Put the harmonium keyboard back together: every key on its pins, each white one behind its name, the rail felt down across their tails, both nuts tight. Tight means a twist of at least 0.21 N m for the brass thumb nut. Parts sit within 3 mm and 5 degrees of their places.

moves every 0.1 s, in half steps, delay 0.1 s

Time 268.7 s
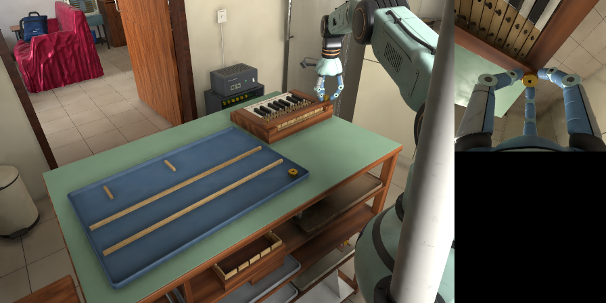C533 R586628532500600500579500561028t500479647i519511647m480511647e587545448

R500500500500520500500t500500499i496498500m500499500
R500500500500530500500t500503498i496498498m505497498
R500502500500532500500t500511494i486492492m514492492
R500502500500526500500t500515493i482490489m519489489
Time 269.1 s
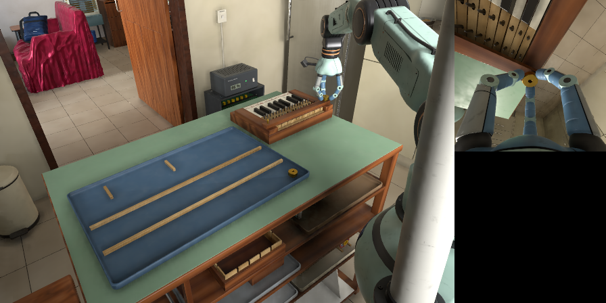C533 R586628532500600500587500549025t500480646i517509647m482511647e587545448

R500500500500522500500t500514494
R500498500500522500500t500515494i481492490m517487490
R500498500500522500500t500516493i478492488m519485488
R500500500500520500500t500518491i475491485m520483486
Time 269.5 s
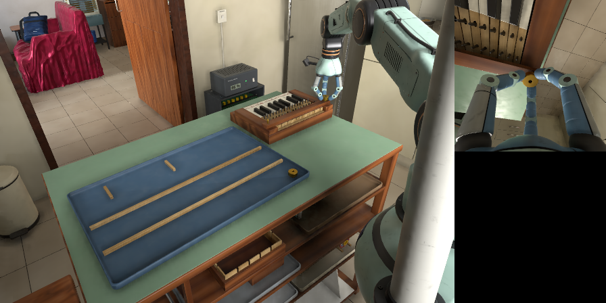C533 R586628532500600500594500533021t500482646i517507646m485512646e587545448

R500500500500518500500t500519490i473491484m521481485
R500498500500518500500m520480485
R500498500500516500500i473493485
R500498500500514500500i473494485m519478485
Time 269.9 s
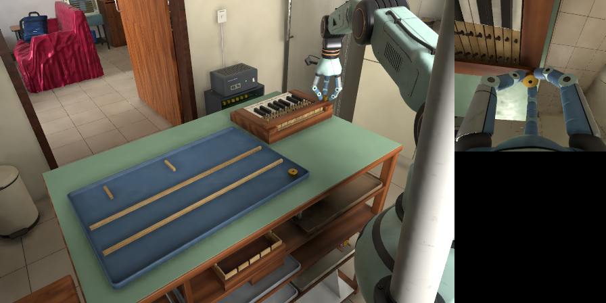C533 R585628532500600500598500520021t500482646i517505646m486513646e587545448

R500498498500514500500
R500498498500512500500
R500498498500510500500i473497485m518476484
R500498498500510500500
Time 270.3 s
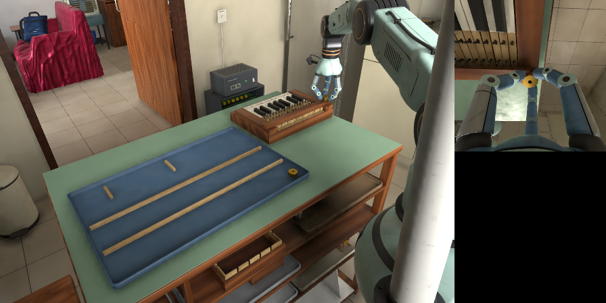C533 R586628533500600500599500510021t500482646i517504645m486514646e587545448

R500498498500508500500i472498485m517474484
R500498498500506500500
Ri472500485m516473484
hold
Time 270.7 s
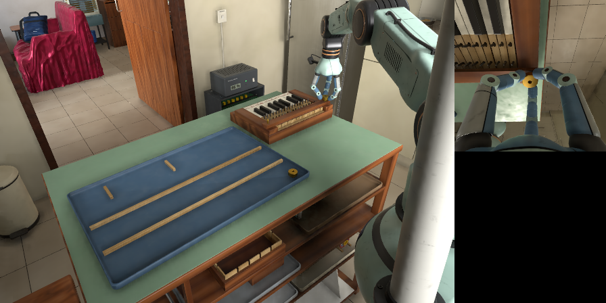C533 R586628533500600500600500505021t500482646i516504645m486514646e587545448

Rt501519490i472501486m516472484
hold
Rt501515493i478498490m515479488
Rt500505498i493500497m505493497
Rt500499500i501501500m499500500
Rt500497500i502502500m497501500
Rt500496500i502503500m496501500
hold
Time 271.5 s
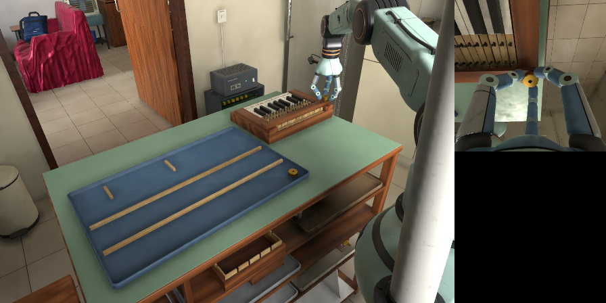C533 R586628532500600500600500505026t500479646i520505646m484516646e587545448

hold
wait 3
R498492500t500496500i504504500m496500500
R498484500i504506500m495499500
R500474500i503506501
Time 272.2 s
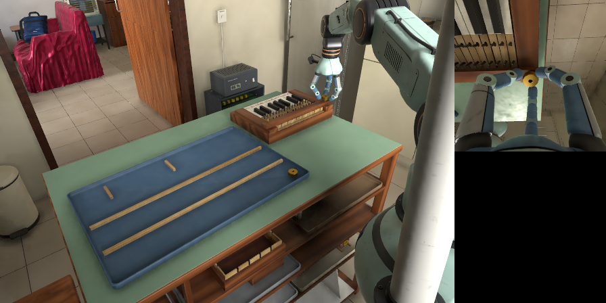C533 R585628532500600500600500504031t500476646i521507646m481516646e587544448

R500468496t500498501m497499501
R489470479500496500500m498499501
R477478454500492500500t500499500
R463488423500482500500
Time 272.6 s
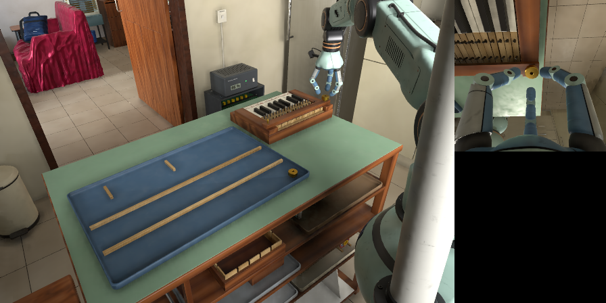C533 R585622531500600500600500506039t500473647i524513647m476515647e586538446

R453494397500474500500i500501500
R445496386500468500500
R446498382498462500500
R446500382498458500500
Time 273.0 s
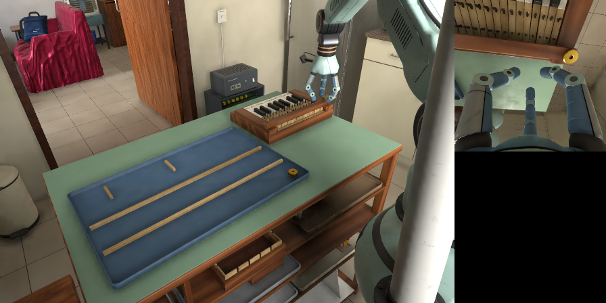C533 R575620511500600501597500523040t500472646i524514647m476514647e580515435

R446500382498456500500
R445500384498456500500
R443502384496454500500
R443502384496454500500
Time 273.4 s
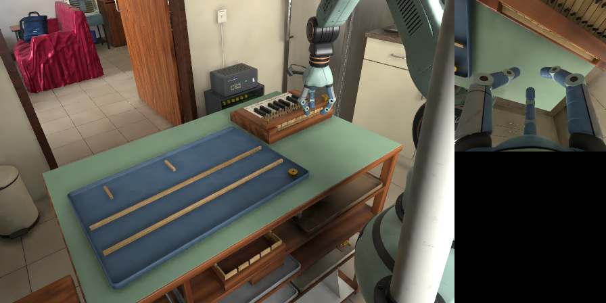C533 R563620485500600501585499553040t500472646i524514647m476514647e574499421

R446500382498454500500
R446502382498456500500
R445508384498458500500
R447524392498464500500
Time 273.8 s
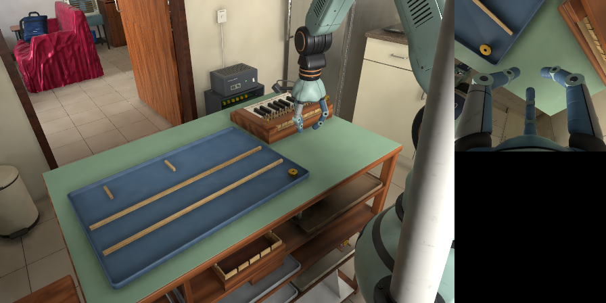C533 R551620460500600501562499578040t500472646i524514647m476514647e569490408

R452544403498468500500
R468562432498474500500
R482568463498482502500
R493554486498490502500
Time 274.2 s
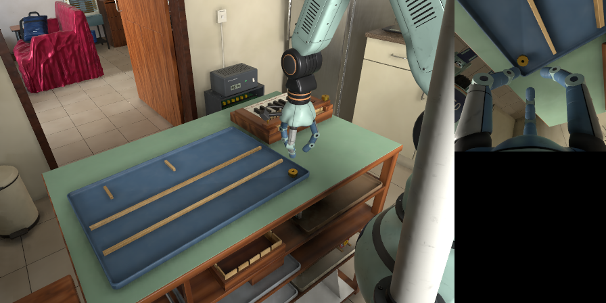C533 R541629440501600501542499591040t500472646i524514647m476514647e562490404

R498536496
R500518500
R500506500
hold
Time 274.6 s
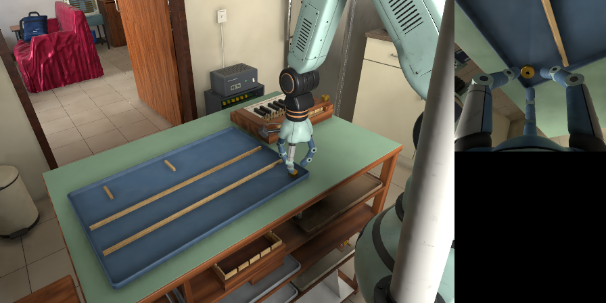C533 R540637438500600500538500593040t500472646i524514647m476514647e558495409

hold
R500508494500498500500
R501516488
R501522492
